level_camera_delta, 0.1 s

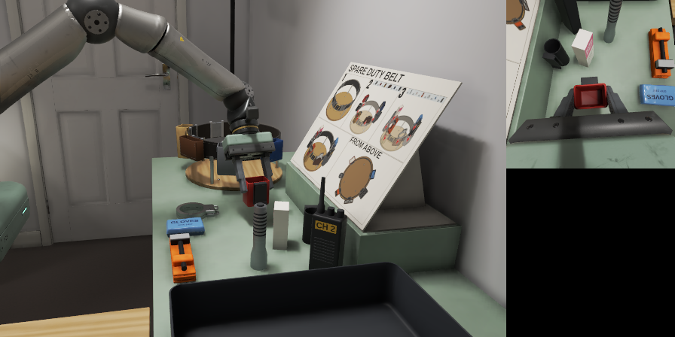R 15 341 900, 21 82 -53, -93 1 -36, 52. Camera 434, 1 32 95, 100 -2 0

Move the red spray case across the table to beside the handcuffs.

R485503502500531501490
